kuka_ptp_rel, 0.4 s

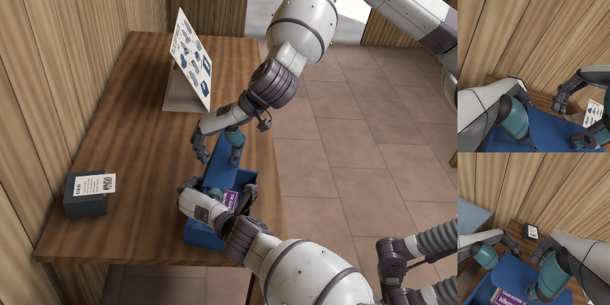R joints 148 17 -121 98 78 -64 92, 786 55 1035, -4 -1 -100, 99 -13 -4, 48, tips 18 22 153, 30 90 155, 6 90 154. L joints 114 55 -103 100 132 -5 27, 816 95 975, 1 -91 -40, -100 -2 2, 6, tips 18 -44 152, 29 -67 152, 7 -74 154. Torso joints 412. Base. Camera 744 735 1673, 2 -74 -67, -99 -8 7

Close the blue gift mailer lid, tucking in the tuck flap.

R: PTP_REL {A1 -1.39, A2 -0.59, A3 -1.16, A4 -0.29, A5 -1.62, A6 1.14, A7 1.34}
R: GRIP(35.9)
R: SET_thumb({thumb_x 1.8, thumb_y 2.7, thumb_z 0.5})
L: PTP_REL {A1 -0.32, A2 -0.06, A3 0.45, A4 -0.28, A5 -0.21, A6 -0.29, A7 0.12}
L: GRIP(0.0)
